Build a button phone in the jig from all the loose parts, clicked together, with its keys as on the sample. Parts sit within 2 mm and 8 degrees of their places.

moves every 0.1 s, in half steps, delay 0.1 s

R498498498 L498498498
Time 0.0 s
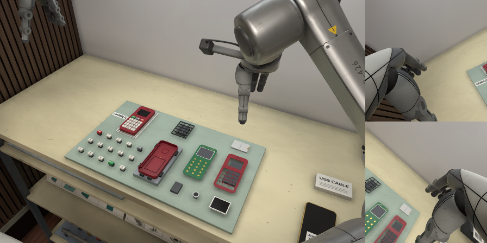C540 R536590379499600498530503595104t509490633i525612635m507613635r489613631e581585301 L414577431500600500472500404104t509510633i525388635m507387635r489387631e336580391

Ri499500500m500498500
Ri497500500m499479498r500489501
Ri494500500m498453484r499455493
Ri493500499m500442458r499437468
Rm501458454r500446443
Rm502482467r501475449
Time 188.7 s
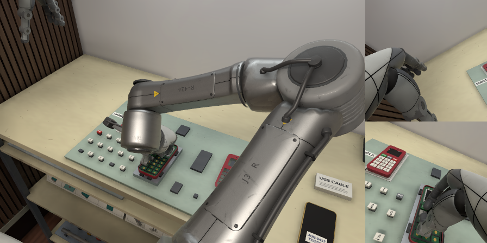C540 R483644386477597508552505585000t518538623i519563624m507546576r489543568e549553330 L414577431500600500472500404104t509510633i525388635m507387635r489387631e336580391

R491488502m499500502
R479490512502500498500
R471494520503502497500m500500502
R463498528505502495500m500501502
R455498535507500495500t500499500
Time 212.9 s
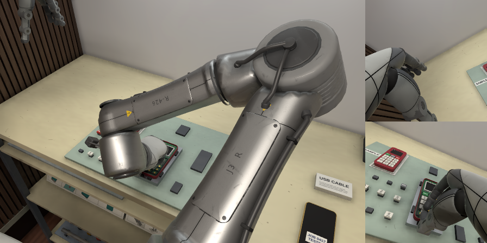C540 R479643377483597517553495585000t518541622i519561624m507547575r489545566e541548334 L414577431500600500472500404104t509510633i525388635m507387635r489387631e336580391

hold
hold
R500500498500504502500
R498502500501506504500
R498504502502504502500
hold
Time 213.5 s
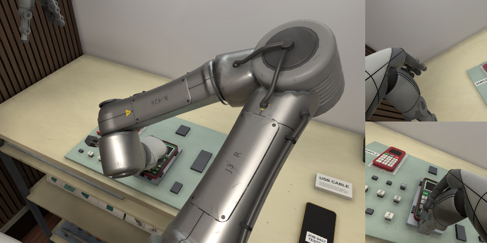C540 R479643377482597517555496583000t518541622i519561624m507547575r489545566e540548334 L414577431500600500472500404104t509510633i525388635m507387635r489387631e336580391

R500502500
hold
hold
hold
R502500500
hold
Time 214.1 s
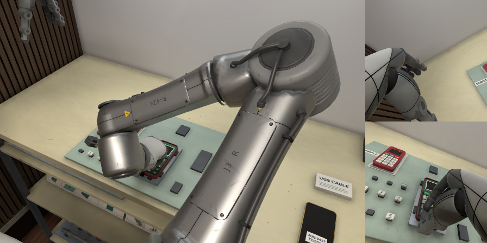C540 R479644377482597517556496583000t518541622i519561624m507547575r489545566e540549335 L414577431500600500472500404104t509510633i525388635m507387635r489387631e336580391

R502502500
R502502500
hold
hold
R498500498500502500500
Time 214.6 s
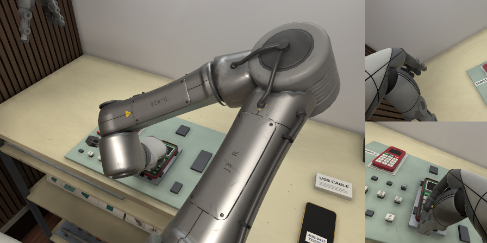C540 R479645378482597517556495583000t518541623i519561624m507547574r489545566e540549335 L414577431500600500472500404104t509510633i525388635m507387635r489387631e336580391

hold
R499500496500502500500
R499502496
hold
hold
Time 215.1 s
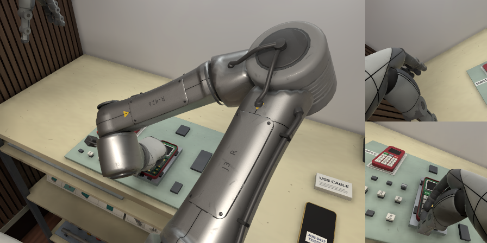C540 R478645378482597518557496582000t518541623i519561624m507547574r489545566e539549336 L414577431500600500472500404104t509510633i525388635m507387635r489387631e336580391

hold
hold
hold
hold
hold
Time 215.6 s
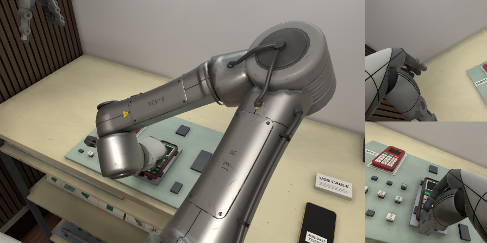C540 R478645378482597518557495582000t518541623i519561624m507547574r489545566e539549336 L414577431500600500472500404104t509510633i525388635m507387635r489387631e336580391

hold
hold
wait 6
Rt500503499
R500500498t500501500i500499500
Rt500499500i500501500
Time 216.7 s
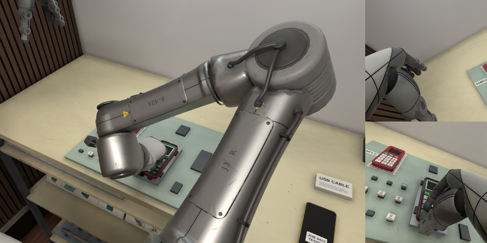C540 R478645378482597518557495582000t518541623i519561624m507547574r489545566e539549336 L414577431500600500472500404104t509510633i525388635m507387635r489387631e336580391

hold
hold
R500496498
R500492498
Rm500500501r500500501
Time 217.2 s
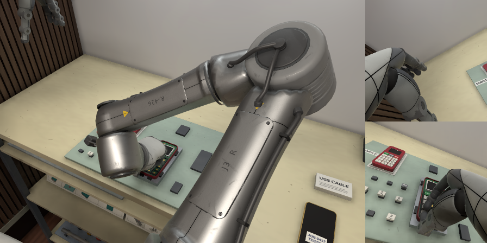C540 R478644378482597517557496582000t518540623i519562623m507547574r489545566e539549336 L414577431500600500472500404104t509510633i525388635m507387635r489387631e336580391

Rm500500502r500499503
Rr500499504
Rm500500502r500499504
Rm500500502
R500492502m499500502r500500502
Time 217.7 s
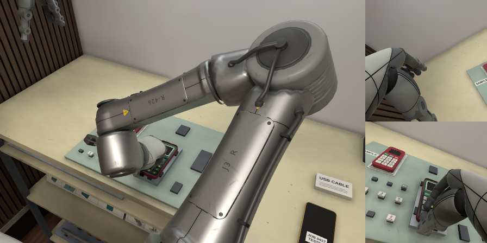C540 R478644378482597517557496582000t518540623i519562624m507547577r489543570e539549336 L414577431500600500472500404104t509510633i525388635m507387635r489387631e336580391

R496486507m499500502
R494488515m500500502
R492496525502498498500m500500502e488500509
R492502537503498497500
R490502545503496497500t500499499i500501500
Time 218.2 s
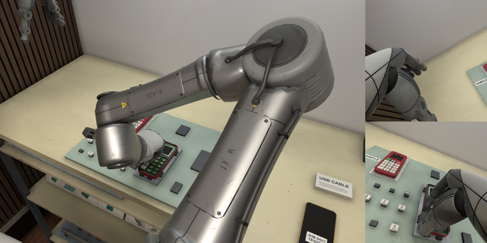C540 R477642383483597518556494583000t518540623i519562624m507547580r489543571e538548336 L414577431500600500472500404104t509510633i525388635m507387635r489387631e336580391

R489502549503496497500
R489502547503498495500t500499500
R493502539503498495500
R495502532
R497510524502498498500
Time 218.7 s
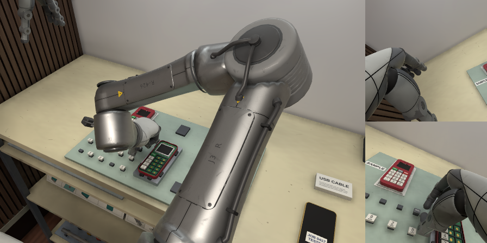C540 R474643396487597519554491584000t518539622i519563624m507547580r489543571e533550341 L414577431500600500472500404104t509510633i525388635m507387635r489387631e336580391

R496522516
R499520506
R500512500
hold
hold
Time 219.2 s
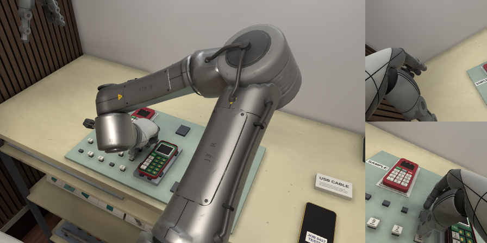C540 R473648399487597520553490584000t518539622i519563624m507547580r489543571e531554345 L414577431500600500472500404104t509510633i525388635m507387635r489387631e336580391

R503500497
hold
hold
hold
R499500496
hold
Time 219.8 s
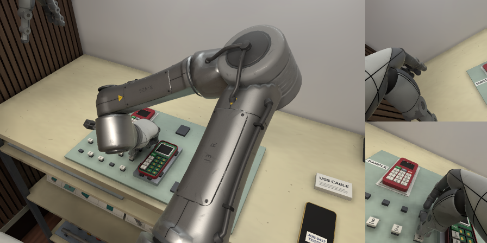C540 R473648399487597520553490584000t518539622i519563624m507547580r489543571e531554345 L414577431500600500472500404104t509510633i525388635m507387635r489387631e336580391

hold
Rt500502500i499499500
Rt501505500i500495500
Rt501505500
Rt501505500i501495500
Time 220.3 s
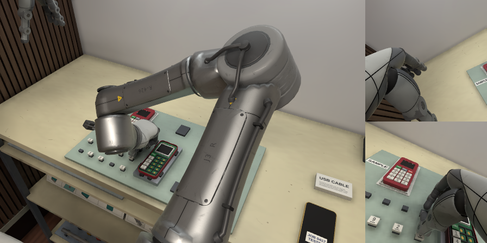C540 R473648399487597520553490584000t518540622i519562624m507547580r489543571e531554345 L414577431500600500472500404104t509510633i525388635m507387635r489387631e336580391

Rt500502499i500497498
Rt500503498m500500498r500500498
Rm500500497r500500497
Ri501497498m500500496r500500497
Rm500500497r500500497
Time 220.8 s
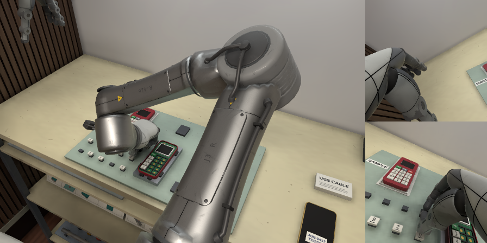C540 R473648399487597520553490584000t518541623i519561624m507547578r489544570e531554345 L414577431500600500472500404104t509510633i525388635m507387635r489387631e336580391

hold
hold
R502492498m500500499r500501499
R503482497
R508472492e508480481
